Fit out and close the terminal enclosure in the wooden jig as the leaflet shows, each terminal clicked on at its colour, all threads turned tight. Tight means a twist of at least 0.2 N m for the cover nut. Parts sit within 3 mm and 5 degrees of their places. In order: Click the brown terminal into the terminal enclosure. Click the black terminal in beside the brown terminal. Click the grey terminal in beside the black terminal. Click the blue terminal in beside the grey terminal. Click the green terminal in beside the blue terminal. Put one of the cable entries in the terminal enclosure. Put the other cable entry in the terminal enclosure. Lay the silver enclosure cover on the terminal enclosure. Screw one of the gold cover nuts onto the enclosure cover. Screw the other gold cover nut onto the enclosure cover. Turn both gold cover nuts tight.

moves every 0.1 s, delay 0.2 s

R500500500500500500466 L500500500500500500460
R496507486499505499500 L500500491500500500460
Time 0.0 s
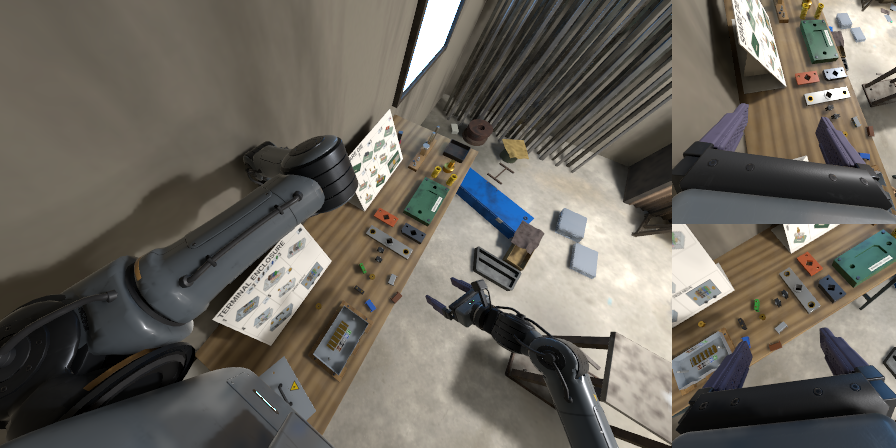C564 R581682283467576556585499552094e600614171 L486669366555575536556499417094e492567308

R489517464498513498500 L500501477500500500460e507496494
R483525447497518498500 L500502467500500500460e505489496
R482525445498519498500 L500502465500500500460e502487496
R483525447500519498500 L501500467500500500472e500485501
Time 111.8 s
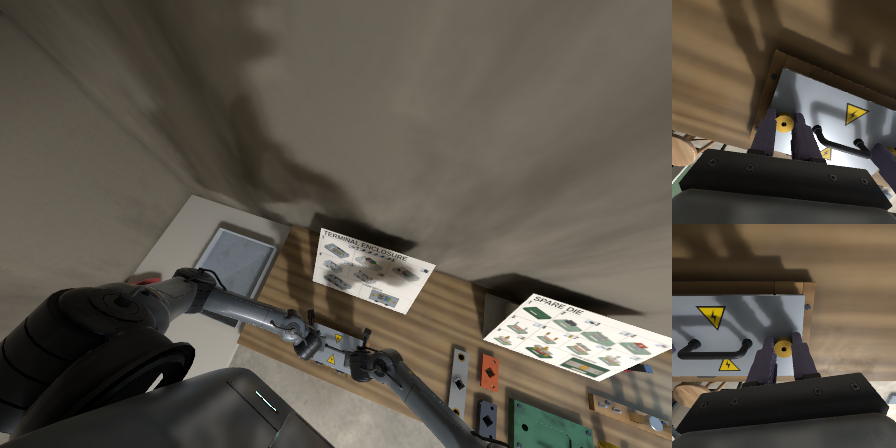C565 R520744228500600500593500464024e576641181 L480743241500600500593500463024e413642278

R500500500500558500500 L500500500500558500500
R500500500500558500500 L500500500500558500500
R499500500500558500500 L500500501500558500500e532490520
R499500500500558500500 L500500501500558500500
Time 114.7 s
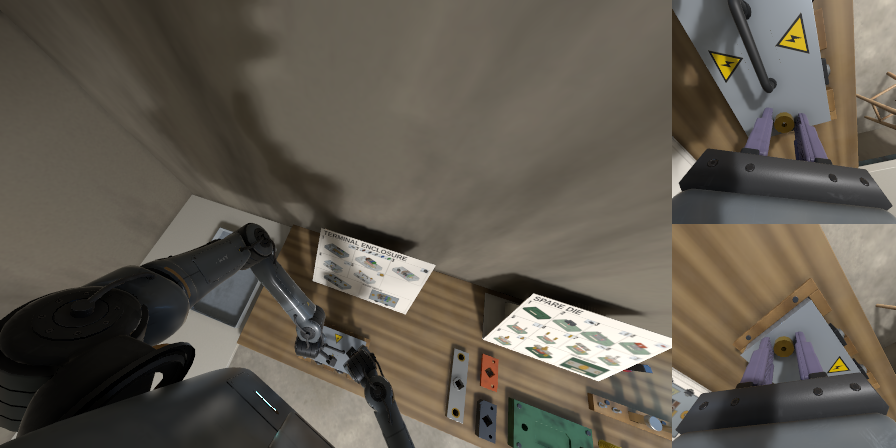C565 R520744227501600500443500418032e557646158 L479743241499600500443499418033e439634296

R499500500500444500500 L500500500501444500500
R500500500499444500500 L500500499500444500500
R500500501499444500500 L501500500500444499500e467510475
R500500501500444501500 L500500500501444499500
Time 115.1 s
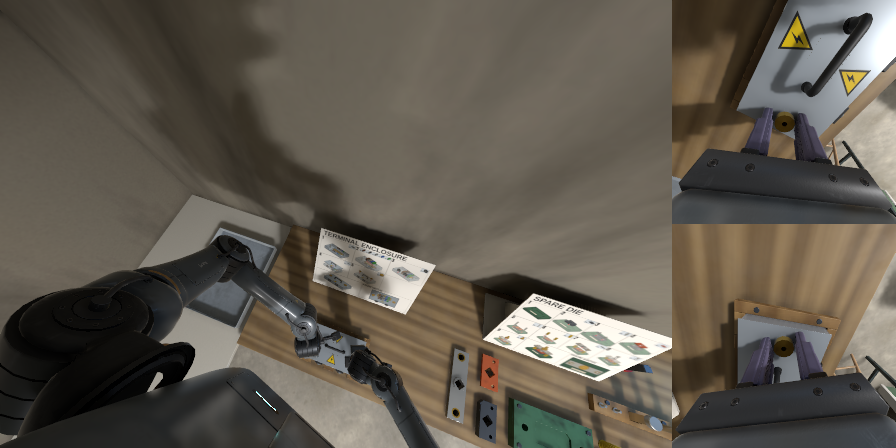C565 R520744227500600500525500403032e569644170 L480743241499600500525500403033e424639288

R500500500500444501500e517492529 L499500499500444500500
R500500500500444500500 L501500499500443500500
R498500501500444500500 L500500500501443500500
R499500501500444500500 L500500500501444500500
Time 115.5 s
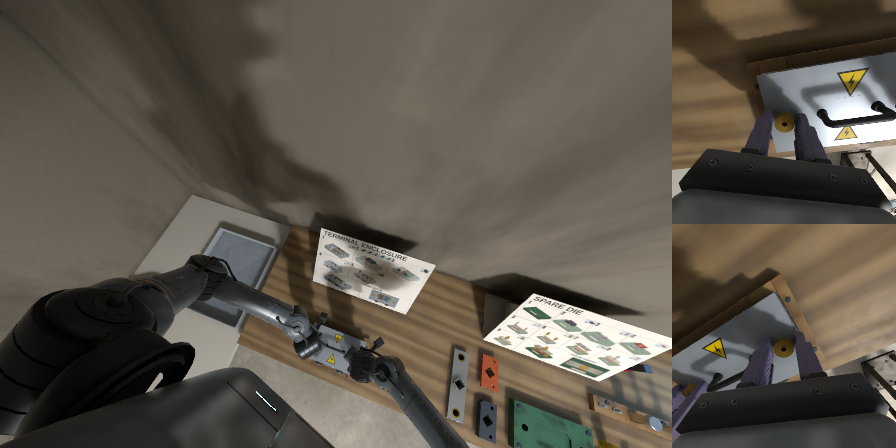C565 R520744228500600500590500456032e577640184 L480743241500600499590500456033e411643275

R500500500499444500500 L501500500500445499500
R500499500499444500500 L501500499500444499500
R499500500500444500500 L500500500501444500500
R500500500500444500500 L500500500501444500500
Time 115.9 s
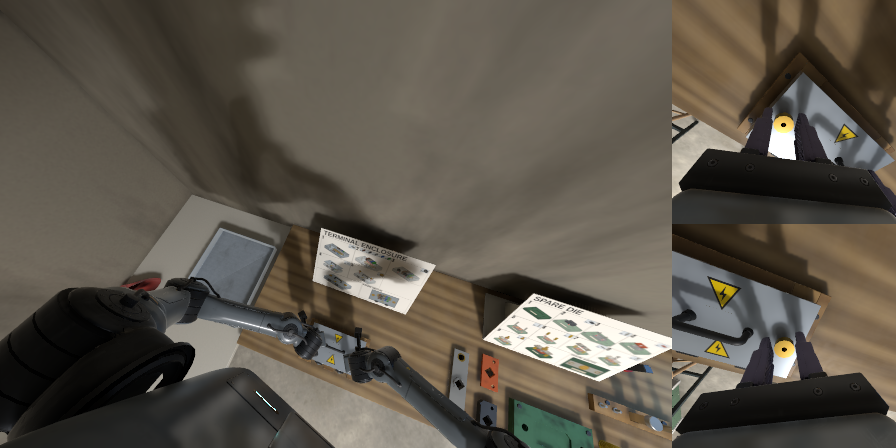C565 R519744228500600500592500540032e580634199 L480743241500600499592500540033e403644261

R500500500500444500500 L500500500501444500500
R500500500500449500500 L500500500500449500500
R500500499499470500500 L500500499500471500500
L500500500501491500500
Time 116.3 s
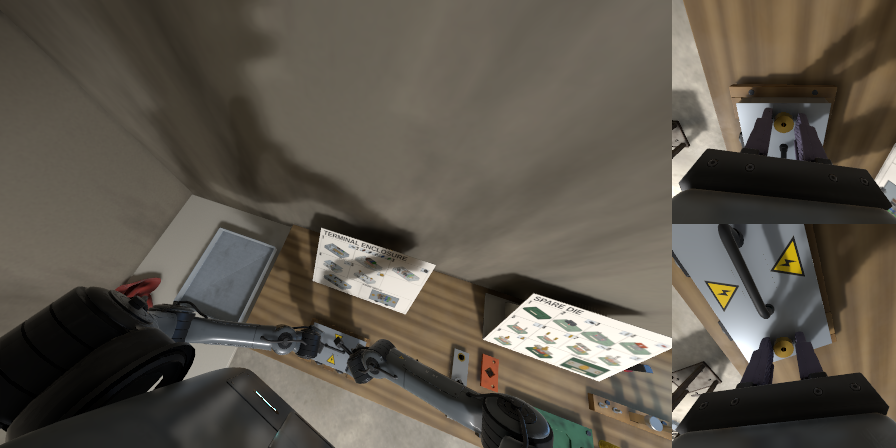C565 R519744228500600501531499595032e580627215 L479743241500600500530500595033e400645246

hold
hold
R499500500500500500468 L500500499500501500468
hold
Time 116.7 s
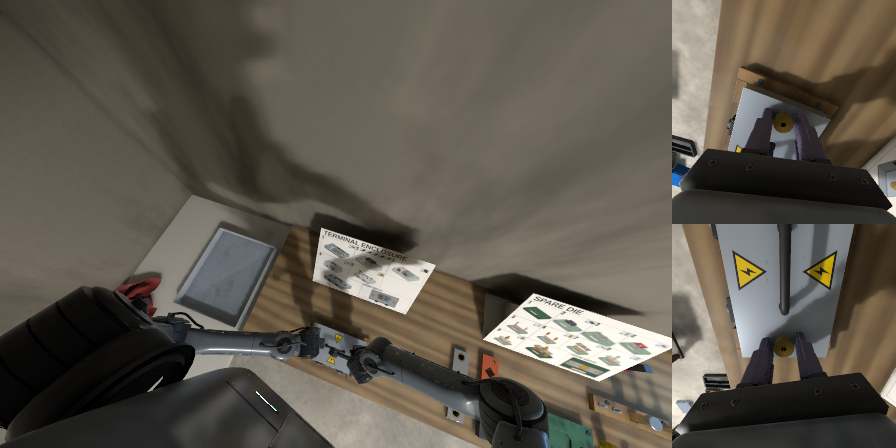C565 R519744228500600500514500599032e579627216 L479743241500600500513500599033e400645245

hold
hold
hold
hold
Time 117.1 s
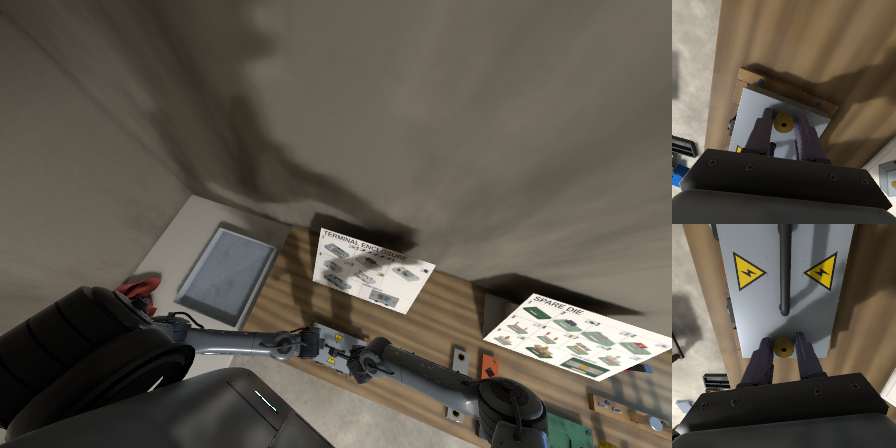C565 R519744228500600500514500599028e579627217 L479743241500600500514500599024e400645245

R500500500500505500500 L501500500500506500500
R500500500500525500500 L501500500500527500500
R500500500500544500500 L501500500500547500500
R500500501500552500500e503516463 L501500500500556500500
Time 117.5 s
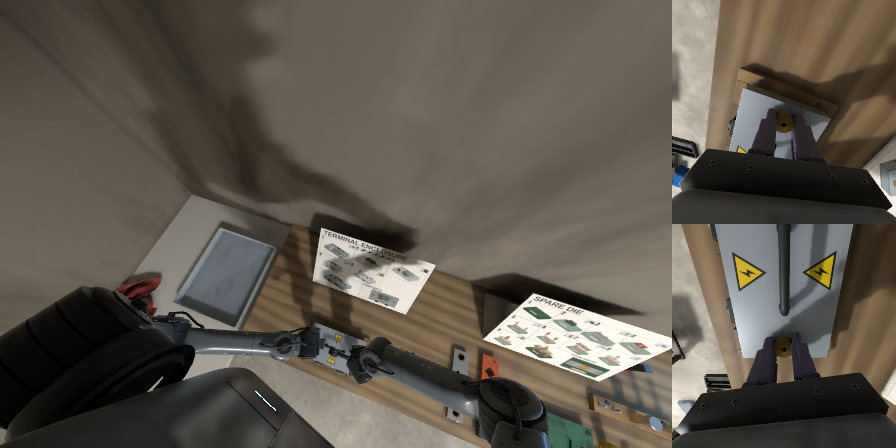C565 R519744228501600500522500598023e580628214 L479743241500600500522500597024e400645248

R500500501501554500500 L501500500499558500500
R500500501501554500500 L501500500499559500500e512498532
R500500501500553500500 L501500500500559500500
R500500500500553500500 L501500500500559500500
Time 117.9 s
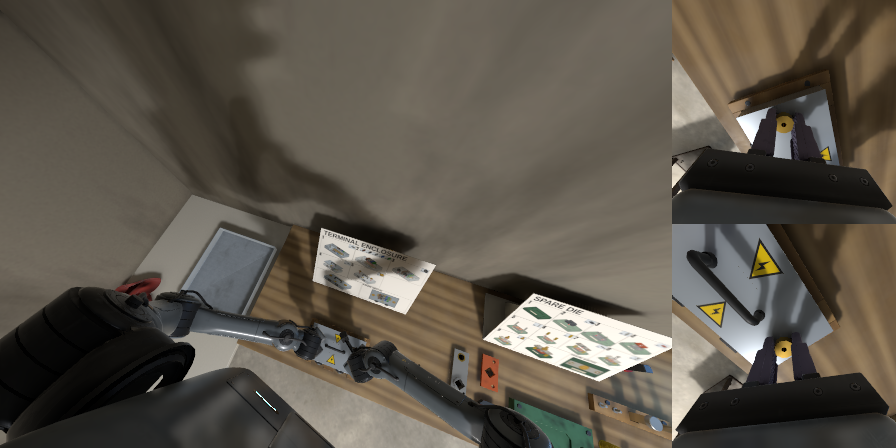C565 R519744228500600500584500554023e580635198 L480743241500600500587500549024e404644264

R500500500500553500500 L500500500500558500500
R500500500500554500500 L500500500500558500500
R500500500500553500500 L500500501500558500500
R500500500500553500500 L500500501500558500500
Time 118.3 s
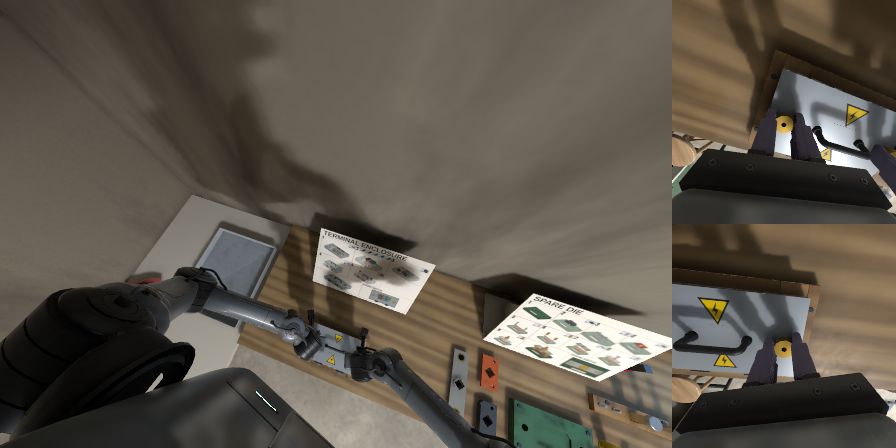C565 R520744228500600500597500476023e576640184 L480743241500600500593500463024e413642278

R500500500500553500500 L500500501500558500500e528492524
R500500500500553500500 L500500501500558500500
R499500500500553500500 L500500501500559501500
R499500500500553500500 L500500501500559501500
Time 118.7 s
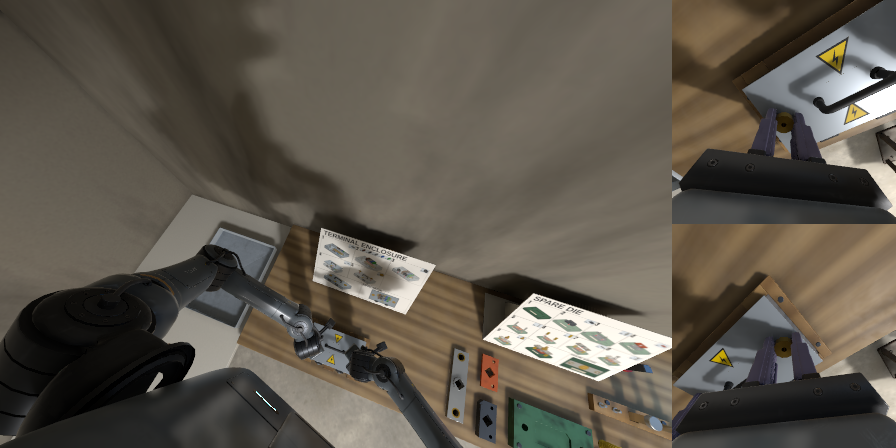C565 R520744228500600500549500413023e569644171 L480744241500600500531500405024e426639290

R499500500500553500500 L500500501500558500500
R499500500500553500500 L500500501500558500500
R499500500500553500500 L500500501500558500500
R499500500500553500500 L501500501500558500500e539485507
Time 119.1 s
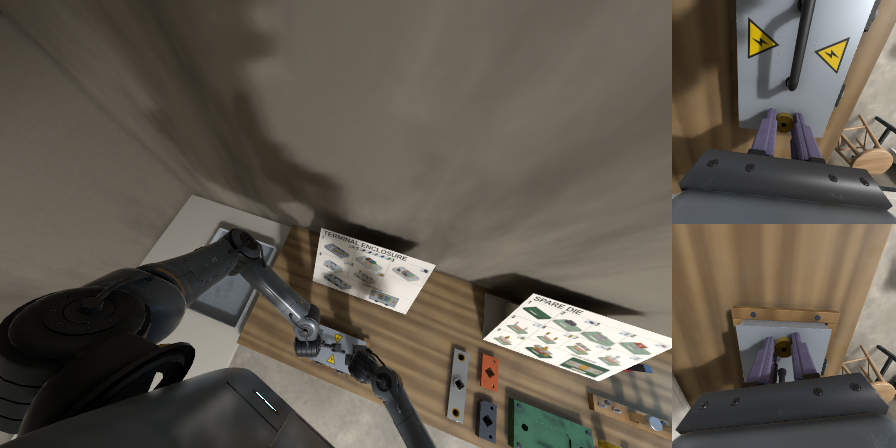C565 R520744228500600500471500404023e559646160 L480744241500600500446500416024e443633298

R499500500500553500500 L501500501500558500500
R499500500500553500500 L501500501500558500500
R499500500500548500500 L501500501500553500500
R499500501500529500500 L501500501501532500500
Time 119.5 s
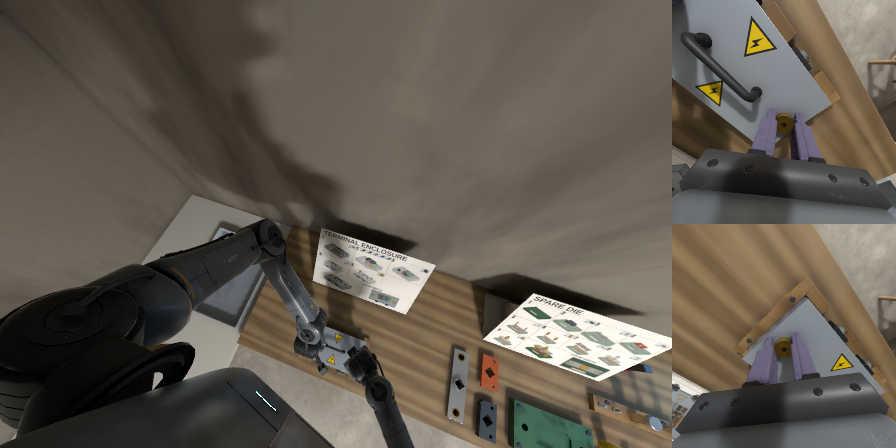C565 R520744227500600500416500446023e550647153 L479744241500600500403500477024e456628300

R499500502500511500500
L501499500500503500500
hold
hold
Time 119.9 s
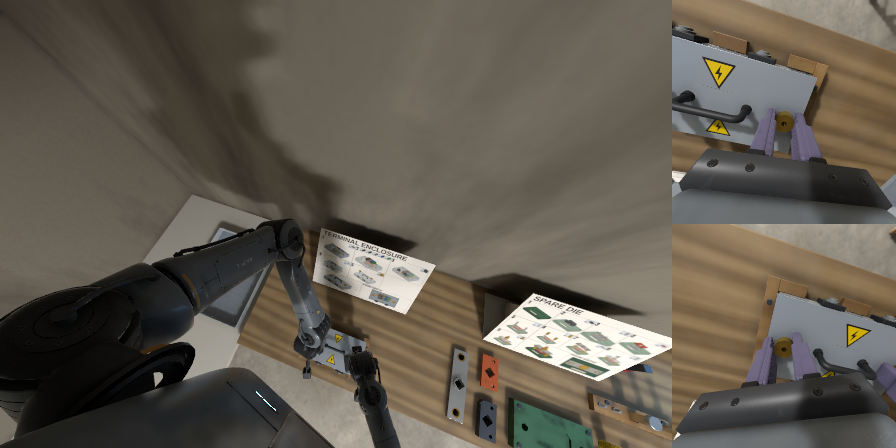C565 R520744227500600500401500489024e543647150 L479744241500600500403500525025e467623299

hold
hold
hold
hold
R500500501500500500520 L501498500500500500520
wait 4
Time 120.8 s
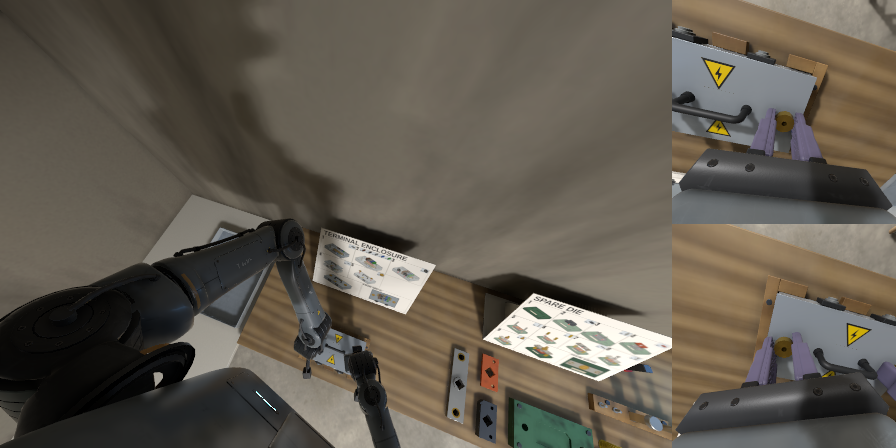C565 R520744227500600500401500489026e542647151 L479744241500600500403500526025e467623299

R500500500
hold
hold
R500496500 L500497500
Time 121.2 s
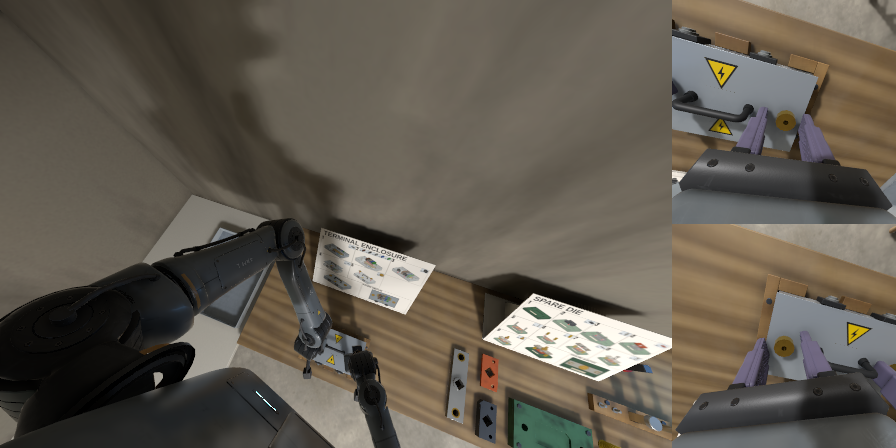C565 R519744227500600500401500489044e542647151 L480743241500600500403500526045e467623299

R501481499501499500500 L499482500500499500500
R506469498502497498500 L497470501501495500500
R518469494506490493500 L492474502504485501500
R528473490510483488500e567482494 L488483503507477501500
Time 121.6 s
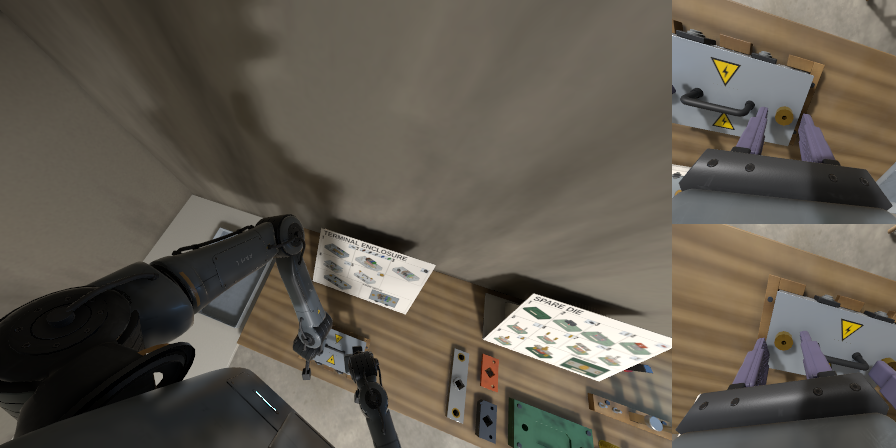C565 R520736227501600501401501487044e545645147 L479736242500600501403500523045e466620302

R534478484510480485500e572477504 L486489502508473500500e469519497
R535481484510480483500e561478513 L484492504509471500500e459523494
R534482484509481482500e548482520 L482493506509472499500e464522490
R534482484508482482500e534488521 L484493505509474498500
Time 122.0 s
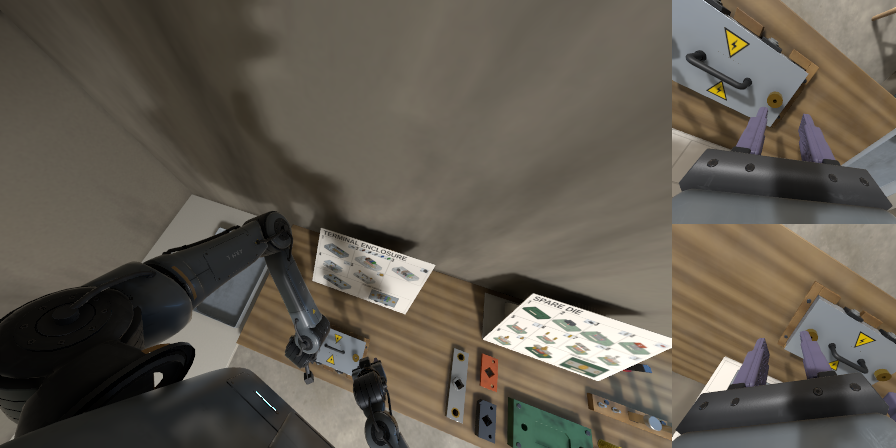C565 R534726222519596519411525463044e573637148 L473730243497599511401498484045e453627302

R531485487506485484500e520492515 L485493504509473497500
R517493492503492490500 L483493504510471496500
R505499498 L486493501509472495500e460525470
L489495500507479496500e440526461
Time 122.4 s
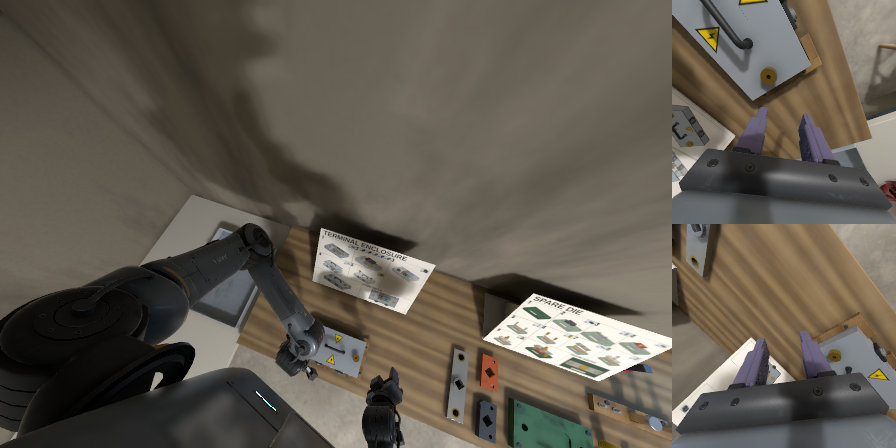C565 R545720217533589533427546449044e583632154 L466727245494597522417507445045e441635295

L490497503506486498500e441518463
L489498505506489499500e458509473
L493497504505490498500e472504482
L494497502504490497500e478501488
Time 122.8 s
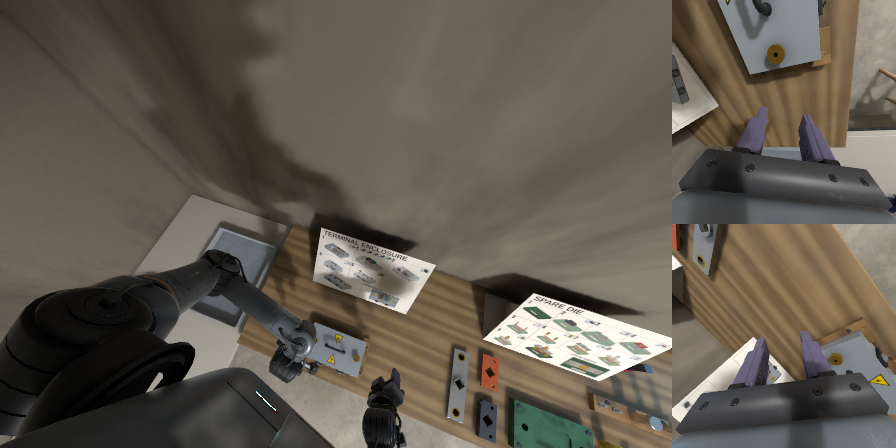C565 R545720217533588533428546449044e583633154 L462725246491595529434516427045e419642281

L491496502506485495500e479497494
L486493504510477493500e476494499
L482491504512472491500e479492501
L481490504513470489500
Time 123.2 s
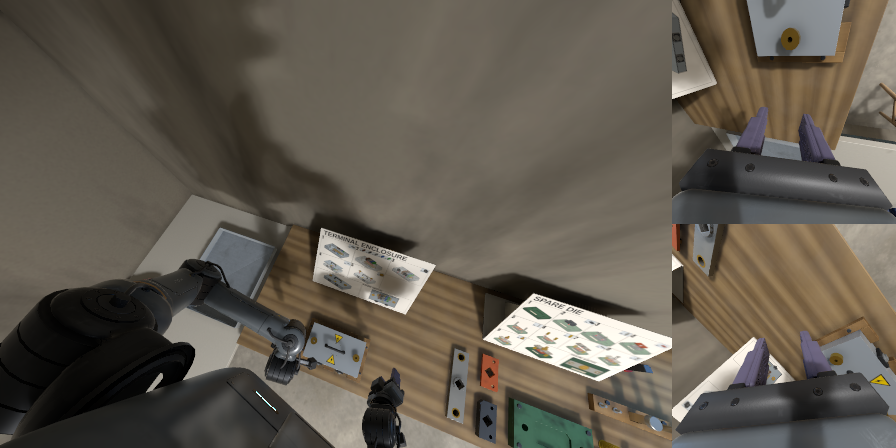C565 R545720217533588533428546449044e583633154 L458723247489593536455528415045e409641277

L487492503510477491500
L494497502504490496500
L499500500501498499500
hold
